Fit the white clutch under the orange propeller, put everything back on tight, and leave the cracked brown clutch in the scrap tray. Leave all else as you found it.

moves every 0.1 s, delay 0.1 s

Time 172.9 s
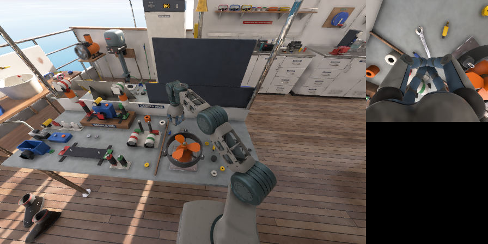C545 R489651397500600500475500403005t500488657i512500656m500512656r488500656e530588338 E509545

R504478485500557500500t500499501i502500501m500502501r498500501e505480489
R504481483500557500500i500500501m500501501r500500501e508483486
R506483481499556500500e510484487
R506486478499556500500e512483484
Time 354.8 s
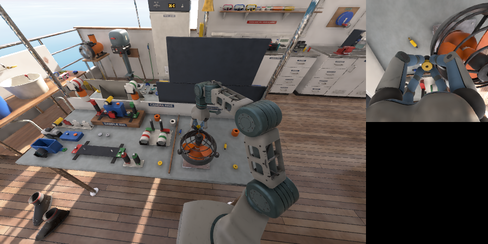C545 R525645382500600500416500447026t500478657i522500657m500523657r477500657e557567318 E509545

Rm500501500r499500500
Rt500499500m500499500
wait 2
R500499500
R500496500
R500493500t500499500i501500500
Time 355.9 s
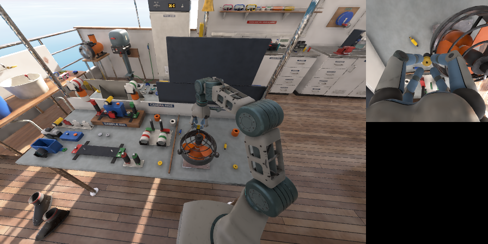C545 R525639382500600501416500446030t500475657i525500657m500524657r475500657e557566318 E509545

R500500500
hold
R500500500500499500500t500505500i495500500m500496500r505500500
R500500500500489500500t500509500
R500500500500479500500t500504500i495500500r505500500
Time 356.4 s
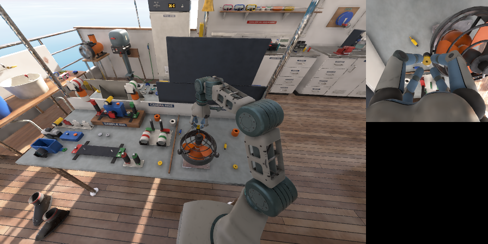C545 R525639382500600500416500446029t500476657i524500657m500524657r476500657e557566318 E509545

R500500500500474500500t500505500i495500500m500496500r505500500
R500501500500472500500i495500500m500496500r505500500
R500501500500472500500m500496500
R500500499500473500500t500502499i497500499m500498499r503500499
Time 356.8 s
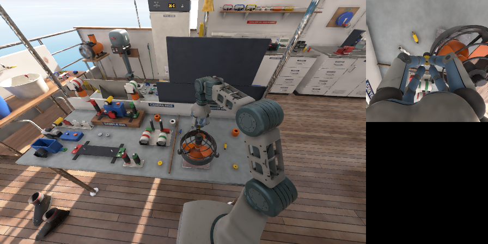C545 R525639382500600500440500420017t500483657i518500658m500519657r482500657e557566318 E509545

R500500500500473500500t500505498i493500497m500494497r507500497
R501500500500473500500t500500501i500500501m500499500r501500500
R501500500500473500500t500498501i502500501m500500502r499500501
R500501500500474500500
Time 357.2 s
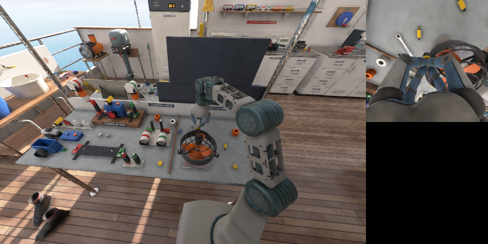C545 R525639382500600500476500403009t500486657i513500656m500515655r487500656e557566318 E509545

R499506500500484500500t500499500r498500501
R500511500500498500500
R500509500500524500500e501504500
R500504499500548500500e501503499
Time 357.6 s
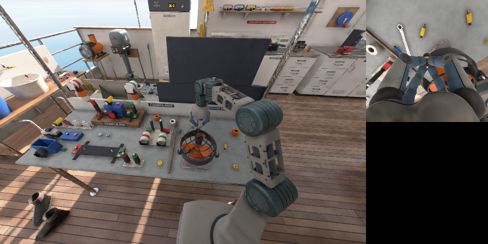C545 R525641382500600500498500400013t500484657i516500657m500516658r485500657e558566318 E509545

R500504500499559500500
R501504500499562500500m500500499
R501504499499562500500
R501504499499562500500r499500500
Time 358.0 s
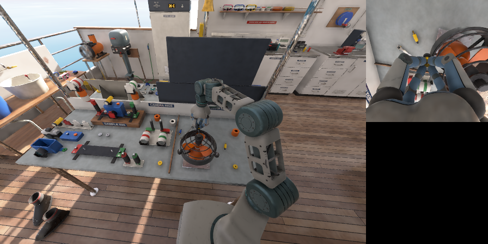C545 R525641382500600501430500429013t500484657i516500657m500516658r485500657e558566318 E509545

R501504499499562500500
R500504499499563500500
R500504499499563500500e500502501
R500504499499562500500t500499501i501500501
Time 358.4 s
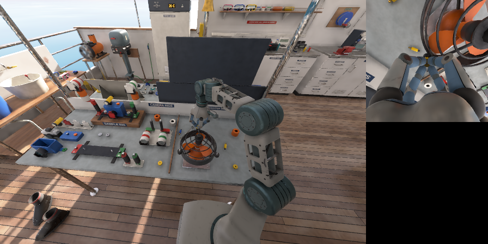C545 R525642382500600501401500510013t500484657i515500657m500516657r484500657e557565318 E509545

R500504499499562500500
R500504499499562500500m500500501r499500501
R500504499499562500500
R500504499500562500500i502500501
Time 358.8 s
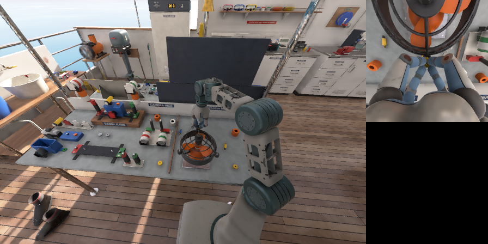C545 R525642382500600500446500584013t500485657i515500657m500516657r484500657e557565318 E509545

R500504499500562500500
R500504499499562500500m500499500
R501504500499562501500e501501502
R501504499499562500500i502500501e501501501
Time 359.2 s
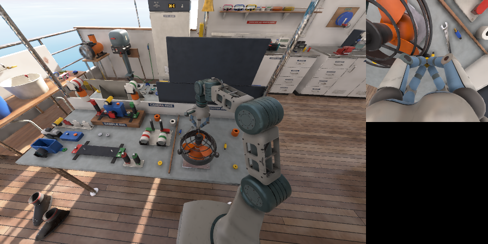C545 R525642382500600501531500595013t500484657i515500657m500516658r484500657e556564318 E509545

R500504499500562500500e499500500
R500504499499562500500t500499501i502500501
R500504499499562500500
R500504499499562500500
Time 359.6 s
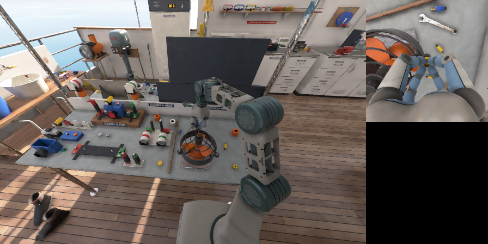C545 R525642382500600501594500535012t500484658i516500657m500516658r484500658e556563318 E509545

R500504499500562500500t500498500
R500504499499558500500i502500501
R500504499499538500500
Rm500501500
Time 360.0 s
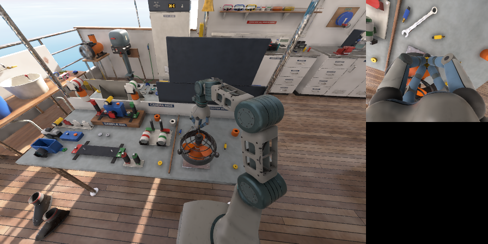C545 R525642382500600500587501451013t500484658i516500658m500515657r484500658e555562318 E509545

hold
hold
R500499499
R500494499500497500500t500500501
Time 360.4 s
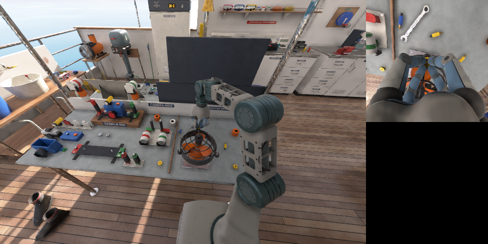C545 R525642382500600500580500440013t500483658i516500658m500516657r484500658e555562318 E509545

R500494500500476500500t500501500r500500499
R500497500500453500500i499500499r500500499
R500500500500441500500e504505501
R500500500500439500500
